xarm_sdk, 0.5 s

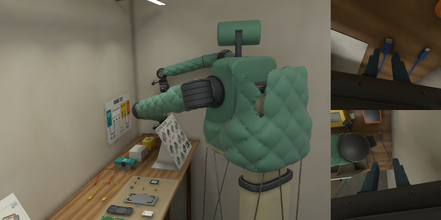R 976 -155 352, 2 -11 -99, 77 -63 9, 28. L 900 -124 29, -12 -17 -98, 80 -59 0, 25. Base. Camera -911 1048 791, 82 -52 -23, -54 -84 -3
right.set_servo_cartesian([975.8, -155.2, 351.6, 174.9, 4.0, 50.1])
right.set_gripper_position(216)
left.set_servo_cartesian([900.0, -124.2, 28.6, -180.0, 11.9, 53.6])
left.set_gripper_position(193)
base.move(0.0, 0.0, 0.0)

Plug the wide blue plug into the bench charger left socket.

right.set_servo_cartesian([975.7, -154.7, 351.8, 175.0, 4.0, 50.1])
left.set_servo_cartesian([898.7, -125.1, 12.4, -180.1, 11.9, 53.5])
